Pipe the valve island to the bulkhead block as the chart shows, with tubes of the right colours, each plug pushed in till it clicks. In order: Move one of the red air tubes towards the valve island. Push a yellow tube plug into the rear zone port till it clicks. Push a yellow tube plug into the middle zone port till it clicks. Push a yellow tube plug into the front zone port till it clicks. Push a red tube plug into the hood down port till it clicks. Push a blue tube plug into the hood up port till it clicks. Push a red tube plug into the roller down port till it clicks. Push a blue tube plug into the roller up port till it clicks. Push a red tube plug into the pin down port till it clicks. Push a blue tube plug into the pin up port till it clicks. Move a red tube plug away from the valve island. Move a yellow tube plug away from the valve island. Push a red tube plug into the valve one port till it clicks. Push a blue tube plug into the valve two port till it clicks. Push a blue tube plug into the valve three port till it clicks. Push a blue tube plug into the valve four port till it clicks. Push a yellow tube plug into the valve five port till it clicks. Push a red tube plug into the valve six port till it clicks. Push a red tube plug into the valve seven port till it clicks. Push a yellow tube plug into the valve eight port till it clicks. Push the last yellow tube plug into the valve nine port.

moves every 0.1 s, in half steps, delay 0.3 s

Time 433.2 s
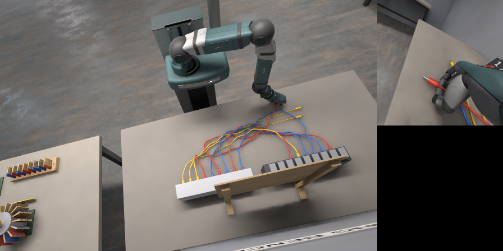C562 R580796419506599516594500465001t518534606i519556607m507544566e541657418

Rm500500502
hold
hold
R499504498
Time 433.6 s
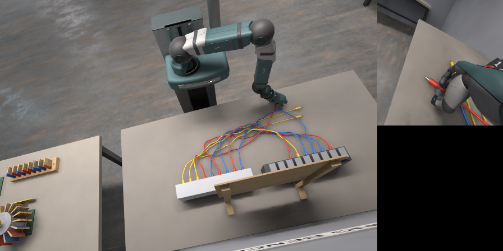C562 R580796419506599516594500465005t518532607i518562607m506544573e541657418

R499508494
R499508494
R498506496
Rt499504500i500496500
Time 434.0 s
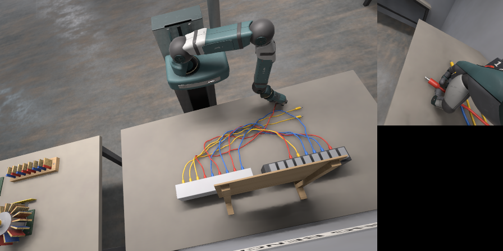C562 R580796419506599515594500465006t518532607i518562607m506544574e541657418

R499504498
R501504497500500500500i500496500
Ri500496501
Rt500501501i501496501
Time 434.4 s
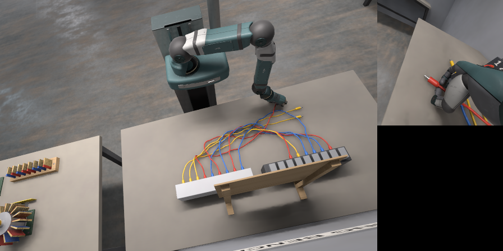C562 R579797418506599515594500465004t518533606i518562607m506544574e541658418

Rt500501501i501496501
Rt500497500i501495500
Ri500495500
Ri500495499
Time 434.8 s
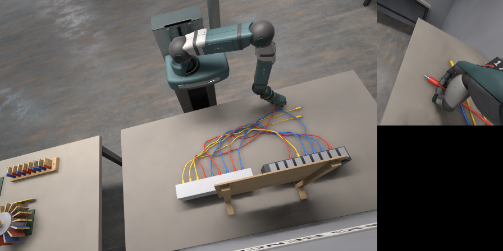C562 R580797418506599515594500465000t518536606i519557608m506544574e541658418

Rt500503499i500498499
Rt500507498i501496497m500500497
Rt500510496i501493495
Rm500500497
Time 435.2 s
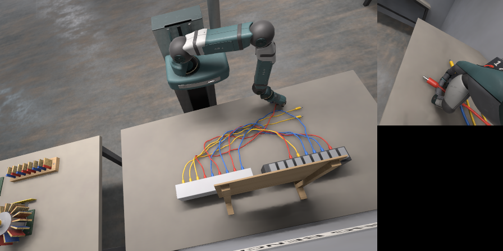C562 R580797418506599515594500465000t518534606i519553608m506544574e541658418

Rm500500497
Rm500500497
Rm500500497
Rm500500497
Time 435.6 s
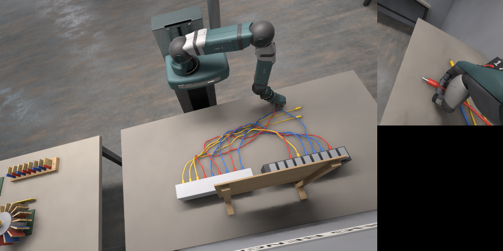C562 R580797418506599515594500465000t518536605i519553607m506544571e541658418

Rm500500497
Rm500500497
Rm500500497
hold
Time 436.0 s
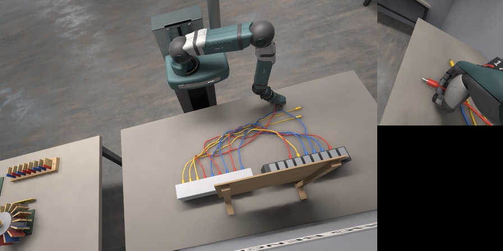C562 R580797418506599515594500465000t518536605i519553607m506544568e541658418

Rt501513494i503488493m500501499
Rt501516491i503486490m500501499
R498498501t501517491i503485490
R497492499
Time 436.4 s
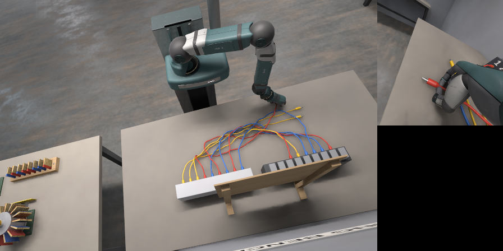C562 R580797418506599515594500465000t518536605i519553607m506544564e541658418

R498484496503504501500t501514492i503487492
R498478492505508502500t501510495i502490495m500500499
R498474488508514502500t500507497i501493497
R498472483511520503500
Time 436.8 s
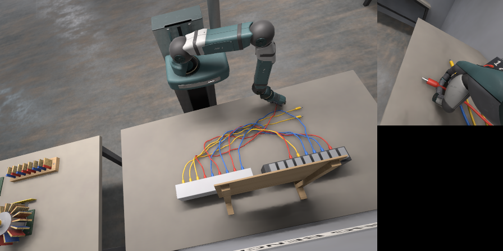C562 R579796418506599515594500465000t518537605i519553607m506545563e541657417

R495472478515526503500
R494472472516530505500i502492496
R494474469518532504500
R493478470518532504500
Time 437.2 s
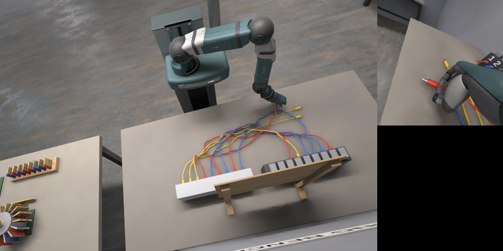C562 R579791415506598520590504456000t518537606i519553608m506545562e539652416

R493480470518534504500t500508496
R493484470518534504500
R490488469516534505500
R488490470516534505500
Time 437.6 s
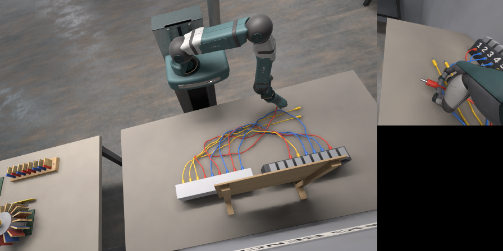C562 R578785410510594531577513437000t519537606i522553608m506545562e536646412

R488490470515534503500
R488492470515534503500
R488496470515534503500
R488496470515534503500
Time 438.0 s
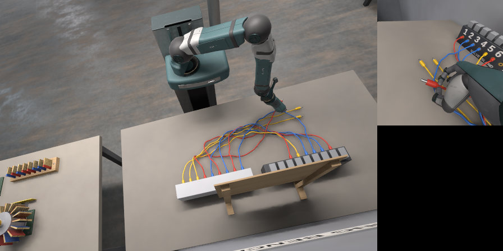C562 R576782404516590541558525423000t519537606i522553608m506545562e534642408

R487496473515534503500
R486496471514536501500
R486498471514536501500
R486500471514534501500
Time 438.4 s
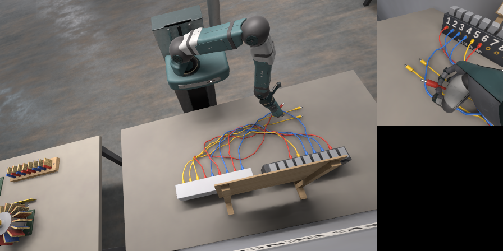C562 R574781398526585546537535414000t519537606i522553608m506545562e532641404

R486500471514534504500
R486500471514536504500
R486502471513536502500
R486502471513536502500
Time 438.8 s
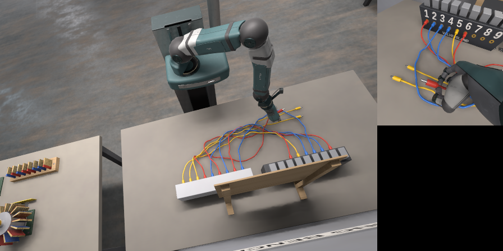C562 R572780393537580547513546412000t519536606i522553608m506545562e530640400

R486502471513536502500
R486500471513536502500
R486502471513536502500
R488502470513536502500
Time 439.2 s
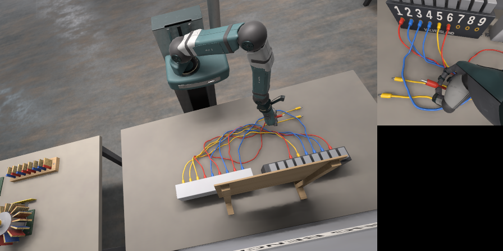C562 R570781387548576544489555417000t519536606i522553608m506545562e529640397

R490502469511536503500
R489500467511536503500
R489500467511536503500
R491502466511536503500
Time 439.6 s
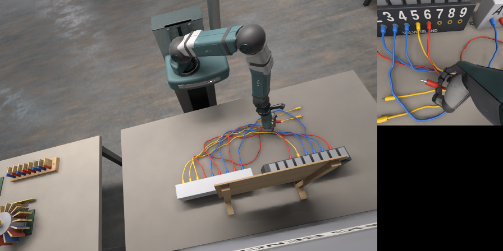C562 R568781381558573536467562429000t519536606i522553608m506545562e527640393

R492502465511536503500t500510495i499490494
R493502463511536503500t500509495i499491495
R495502462509536504500t501511494i500490494
R498502458509538504500t501513493i501488492
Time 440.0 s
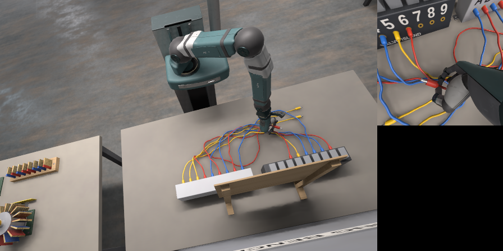C562 R566781373565572526448566446000t519537606i522553608m506545562e525640390

R501504452508538502500t502515492i503487492
R502508446508538502500t502516490i503485490
R503512443506530503500t502518489i503484489
R506514440503520501500
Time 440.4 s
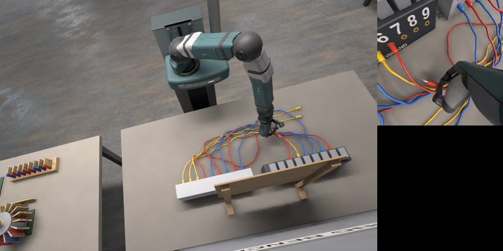C562 R565782365568572513434568467000t518537606i519553608m506545562e524641387

R509514442500512500500
R509510450500508500500
R505504463500506500500
R503500473t502515491i503486491
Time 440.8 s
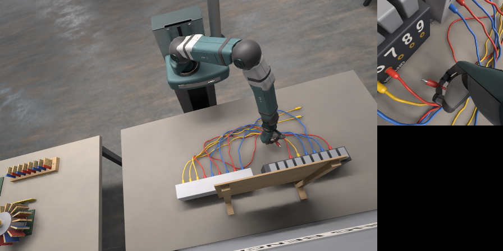C562 R566784352568573500428568485000t518537606i519553607m506545562e522646382

R500502484500502500500t501511494i502489494
Rt500508496i501492496
Rt501508496
R500498500
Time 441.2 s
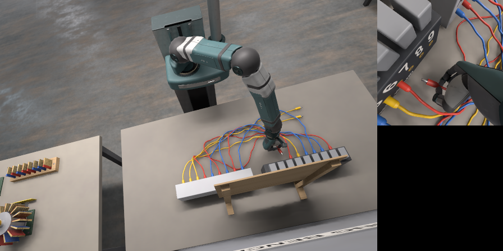C562 R568785344568573497427568489000t518537606i519553607m506545562e521650378

hold
hold
hold
hold
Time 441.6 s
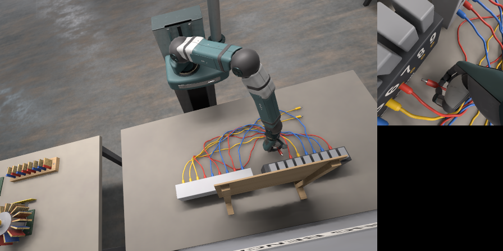C562 R568786343568573497427568489000t518536606i519553608m506545562e521650378

hold
hold
hold
hold
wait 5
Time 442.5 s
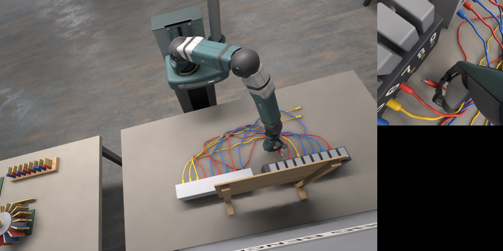C562 R568785343568573497427568489000t518536606i519553608m506545562e521650378

hold
hold
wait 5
R501500497500502500500
R502500495503504501500
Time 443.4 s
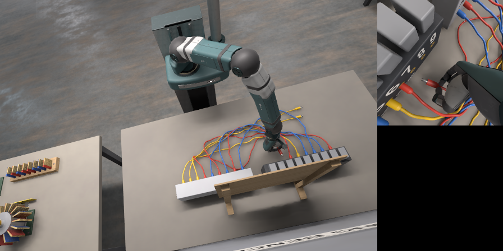C562 R568785343568573497427568489000t518536606i519553608m506545562e521650378

R502500492504506503500
R503498489505510504500
R507498483508516507500
R508498477510520510500
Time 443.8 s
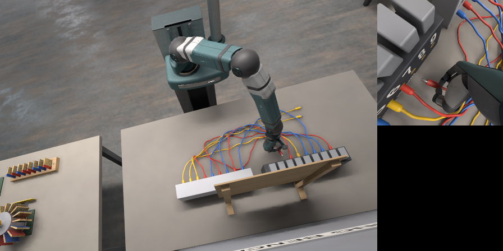C562 R568786342568574496426567491000t518536606i519553608m506545562e521650378

R507500483509516509500
R505500488505510504500
R502498492501506502500
R502498495501504502500
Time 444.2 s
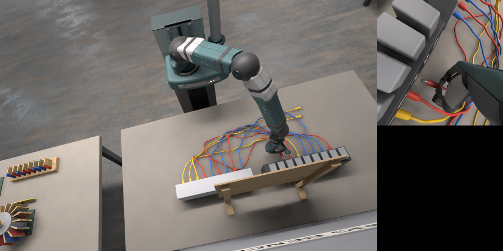C562 R570785338563578493422563504000t518536606i519553608m506545562e521653377

R502500495
R501500493
R501500490500502500500
R501500490
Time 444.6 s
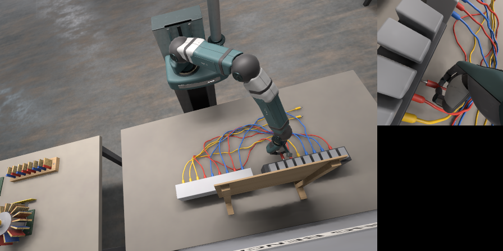C562 R570785337561579492422562509000t518537606i519553608m506545562e522655376

R501498490t501510495i502491495
R502498487t501511494i502489493
Rt502513493i503488492
Rt502515492i503486491
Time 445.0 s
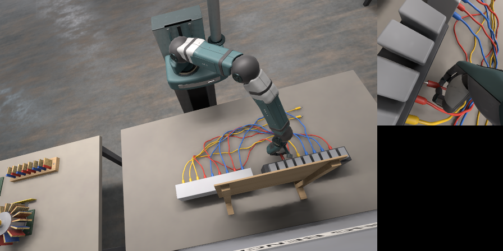C562 R570786335561579491421561510000t518537606i519553608m506545562e522656375

Rt502516491i503484490
Rt503517489i504483488
hold
hold
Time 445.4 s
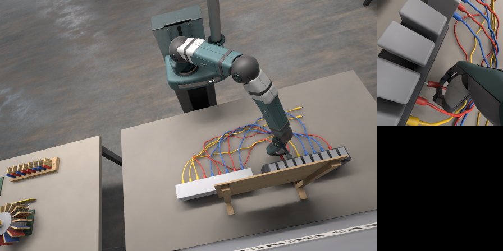C562 R570786335561579491421561510000t518538606i519553608m506545562e521656375

Rt502517490i504483489
hold
hold
hold
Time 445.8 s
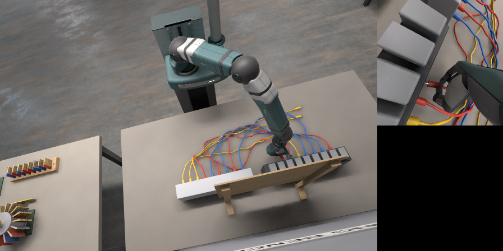C562 R570786335561579491422561510000t518538606i519553608m506545562e521656375

hold
R505496493
R504496495t502516490
R503498505t502515491i503484490
R501498513
R498498513t502515491i503485490
R498498508t501511494i502488493
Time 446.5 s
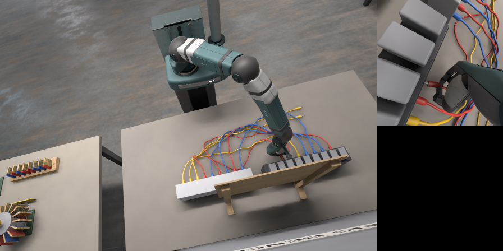C562 R570786335561579491422561510000t518538606i519553608m506545562e521656375

Rt501507497i501492496
Rt501506497i501493496
hold
hold
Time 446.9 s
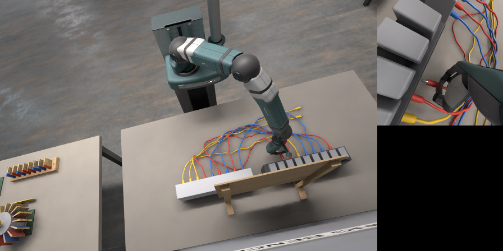C562 R570785337561579491422562510000t518538606i519553608m506545562e522655376

hold
hold
hold
hold
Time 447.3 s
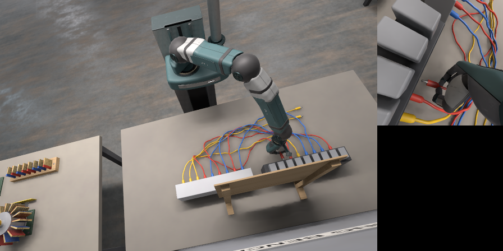C562 R570785337561579491422561509000t518537606i519553608m506545562e522655376

hold
hold
hold
hold
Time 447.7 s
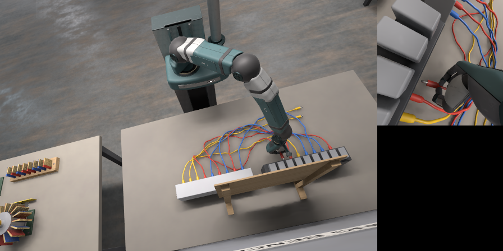C562 R570785337561579491422561509000t518537606i519553608m506545562e522655376

hold
hold
hold
hold
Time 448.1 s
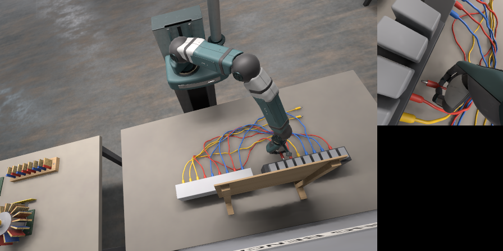C562 R570785337561579491422561509000t518537606i519553608m506545562e522655376

hold
hold
hold
hold
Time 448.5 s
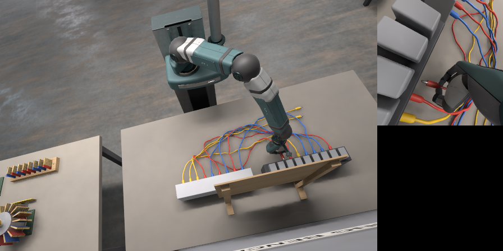C562 R570785337561579491422561509000t518537606i519553608m506545562e522655376

hold
hold
hold
hold
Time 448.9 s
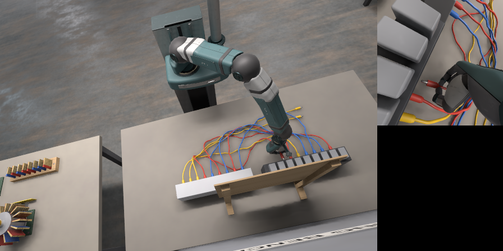C562 R570785337561579491422561509000t518537606i519553608m506545562e522655376

hold
R501500497500504500500
R500502496501506502500
R500502496501506502500
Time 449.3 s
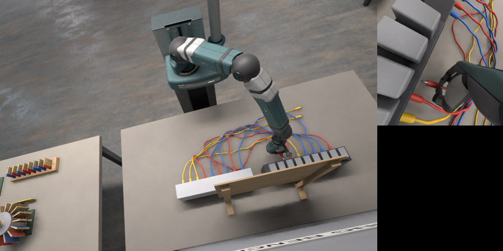C562 R570785337561579491422561509000t518537606i519553608m506545562e522655376

R503500496500506500500
R503498496
R502500495
R501500493
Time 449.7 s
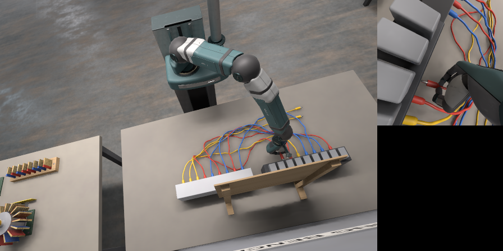C562 R570786337560579489422561513000t518537606i519553608m506545562e522655376

R501500490
R501498490
R502498492
R501500490t501508496i502491495
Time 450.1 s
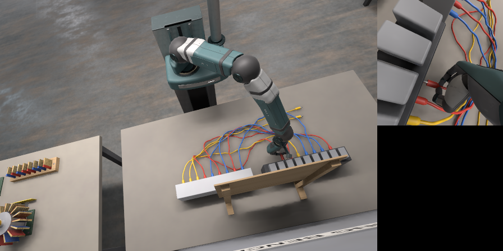C562 R571786335560579489422561514000t518537606i519553608m506545562e522656376

Rt501510495i502490494
Rt501511494i502489493
Rt501513493i501487492
Rt501514492i502486491
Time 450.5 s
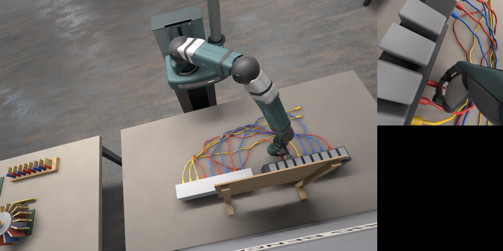C562 R571786334560579489422561514000t518537606i520553608m506545562e522657375

Rt502517490i503484489m500500501
R501500493t503519488i504482487
R500498488
R503498485i504481487
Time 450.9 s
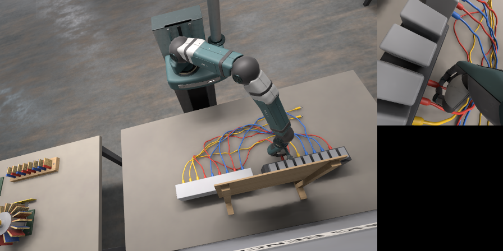C562 R571786334560579489422561514000t518537606i519553608m506545562e522657375

R504498482
R504498477
R504496475
R505496477
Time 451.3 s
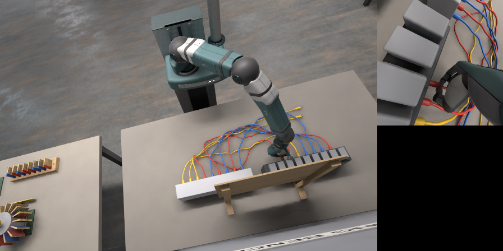C562 R571786333560579489422561514000t518538605i519553608m506545563e521658375

R506496474
hold
R505496477
R503496485
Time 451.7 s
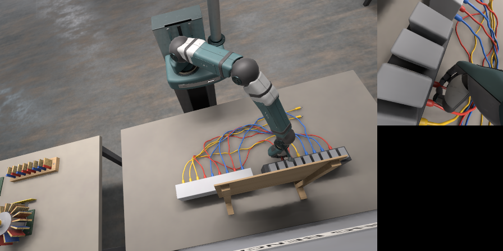C562 R571786332559580489422560514000t517538605i519554608m506545563e521659374

R501498493
R500498500500500500500
R499500507
R498500505
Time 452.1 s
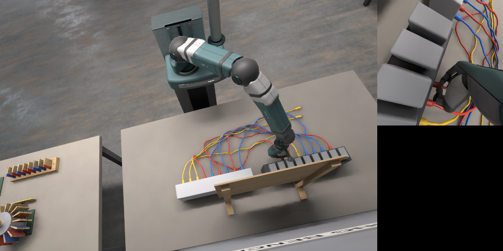C562 R571786332560579488422561514000t517538606i519554608m506545563e521659374

R497500504
R499500503t502515491i503485490m500500499
hold
R499498503t502514492i503485491
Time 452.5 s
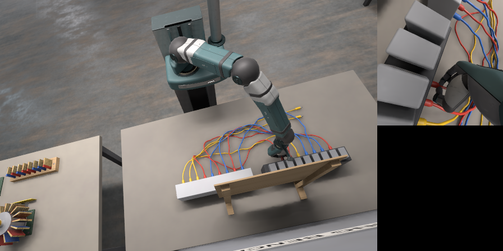C562 R571786332560579488422561514000t518538606i519553608m506545563e521657375

R500496500499500498500t502516490i503484489
R499496498t503518489i504482488
R501496493t503519488i504482487
R500496488t503517489i504483488
R500496484499502498500t503518489i504482488
